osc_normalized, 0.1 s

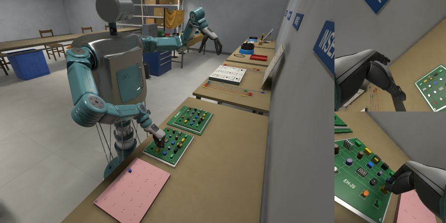R 403 -145 46, 4 0 -100, 100 -1 4, 0, tips 14 41 124, 16 52 126, 6 44 71. L 470 349 449, 0 0 -100, -100 0 0, 96, tips 15 12 123, 21 -106 124, 4 -106 125. Base. Camera 755 -714 682, -40 75 -53, 88 48 1

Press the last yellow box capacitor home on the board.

[0.002, -0.015, -0.011, 0.000, 0.000, 0.000, 1.00, 0.000, 0.000, 0.000, 0.000, 0.000, 0.000, 0.000, 0.000, 0.000, 0.000, 0.000, 0.000, 0.000, 0.000, 0.000, -1.00, 0.000, 0.000, 0.000, 0.000, 0.000, 0.000, 0.000, 0.000, 0.000, 0.000, 0.000, 0.000]
